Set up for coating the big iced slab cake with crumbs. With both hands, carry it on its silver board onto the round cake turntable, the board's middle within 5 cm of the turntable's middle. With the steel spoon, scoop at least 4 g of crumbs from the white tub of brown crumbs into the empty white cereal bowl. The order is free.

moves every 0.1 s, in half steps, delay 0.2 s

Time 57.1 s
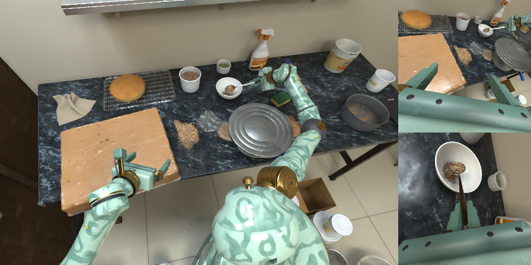C557 R573700457449573546478438575012e617673363 L461655323524558578597493476110e422665229

R498496504519490487500
R499498502513494491500
hold
hold
hold
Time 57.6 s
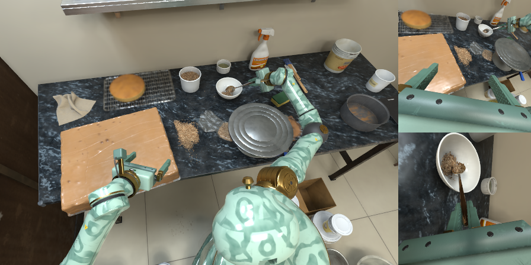C557 R572699458454570556462428558012e619675360 L461655323524558578597493476110e422665229

hold
hold
hold
R501498498493506501500
R502500496483512503500
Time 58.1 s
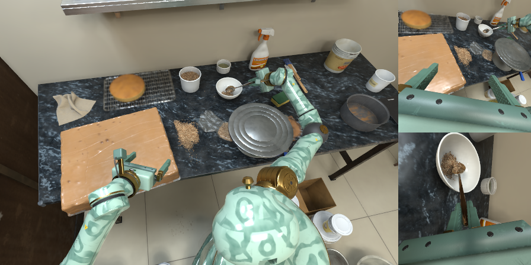C557 R572699458454570555462428559012e619675360 L461655323524558578597493476110e422665229

R501502494470522508500
R501502494458532510500
R500502491451538511500
R499500488449540512500
R499500488449540512500
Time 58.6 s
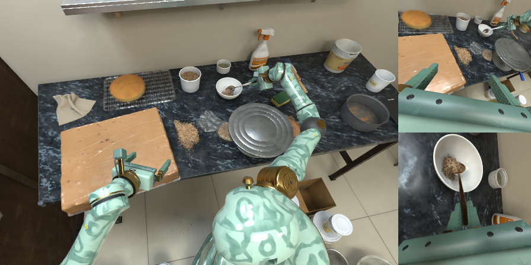C557 R572700457460581542482448584012e614669366 L461655323524558578597493476110e422665229

R499500488449540512500
R499500488449540512500
R499500488450540513500
R496504489455536512500
R500508491464528512500
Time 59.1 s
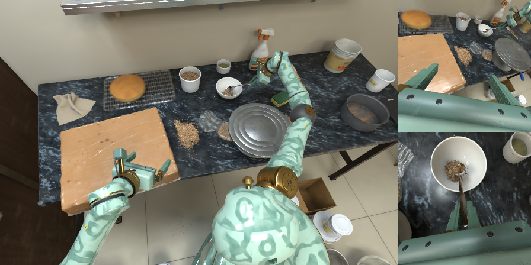C557 R572700454461591517516489598012e604662373 L461655323524558578597493476110e422665229

R503518497489510510500
R506528501509496509500
R509530500518490508500
R506526501518490508519
R503514499511494505500
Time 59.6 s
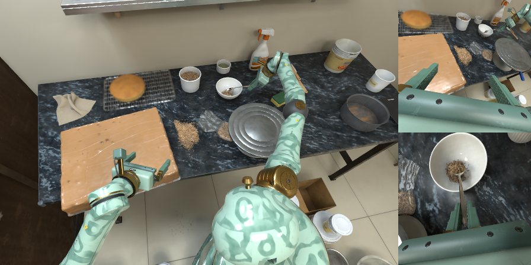C557 R572706453454588510528504596012e600661376 L461655323524558578597493476110e422665229

hold
hold
R503496499500500500524
R507482499
R510464498500500500540
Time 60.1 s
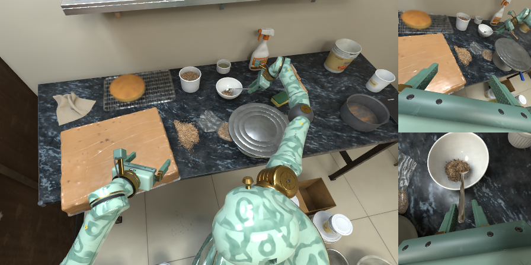C557 R572707453451586513525500597055e603662374 L461655323524558578597493476110e422665229

R515436496500500500540
R518412495500500500526
R508400497
R498404499
R494422499
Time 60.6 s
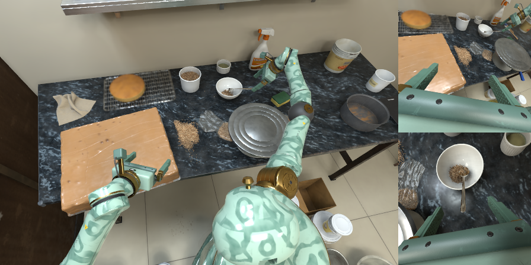C557 R576690453451586513525500597110e601658375 L461655323524558578597493476110e422665229

R496444500
R498470499
hold
hold
hold
